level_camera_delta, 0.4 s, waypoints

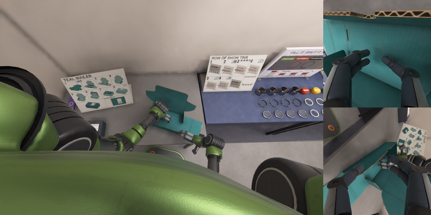R 145 883 163, -74 56 38, -50 -83 25, 59, tips 0 -39 146, 12 37 147, -12 37 147. L 33 977 306, 41 90 -13, -86 43 29, 26, tips 0 19 144, 12 -25 147, -12 -24 146. Base. Camera 1002, 0 92 39, 100 0 0

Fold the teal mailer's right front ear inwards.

R509551513500504500501t500499500i500500500m500500500 L501510497499500499528t500527505i500500500m500501500 B500500500
